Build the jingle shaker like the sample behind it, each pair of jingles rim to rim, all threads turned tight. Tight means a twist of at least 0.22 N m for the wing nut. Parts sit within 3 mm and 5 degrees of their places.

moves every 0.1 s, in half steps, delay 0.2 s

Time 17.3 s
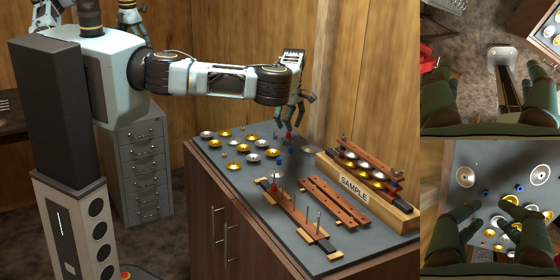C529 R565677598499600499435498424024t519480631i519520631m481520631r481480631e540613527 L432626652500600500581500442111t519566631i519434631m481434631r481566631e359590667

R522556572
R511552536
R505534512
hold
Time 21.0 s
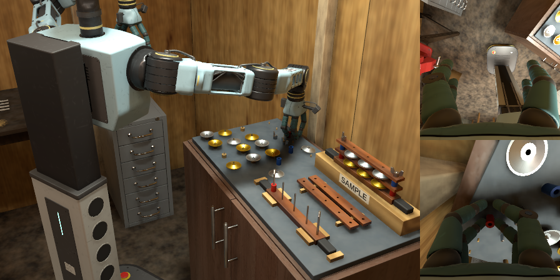C529 R573698620500600500441500419006t519489631i519511631m481514632r481486632e535624555 L431626652500600500581500442111t519566631i519434631m481434631r481566631e359590667

Rt500501499i500498499m500497499r500503499
Rt500503498i500494497m500492497r500508497
R499488498t500502498i500495497
R499472498t500505497i500491495m500489496r500511496
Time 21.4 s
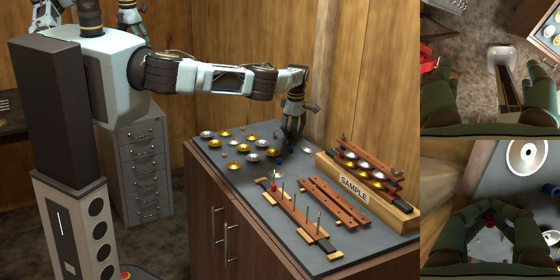C529 R573698620500600500441500419000t519494631i519508631m481515631r481485631e535624556 L431626652500600500581500442111t519566631i519434631m481434631r481566631e359590667

R498444493t500501500i500497499m500495499r500505499
R498414485t500501500e517458474
R496400460500504500500i500498499
R496406420500510500500t500502499m500495498r500505498
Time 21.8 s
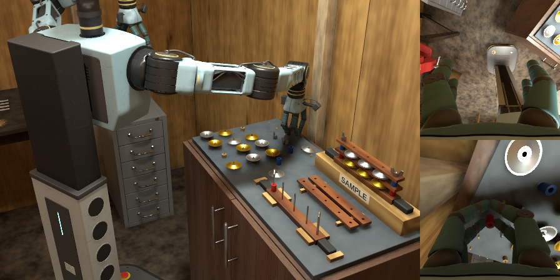C529 R573694620500600500442500419000t519494630i519506630m481513631r481487631e536622554 L431626653500600500581500442111t519566631i519434631m481434631r481566631e359590667

R495430385499514502500
R495458360499516502500
R494478348499518502500
R493488345499518502500
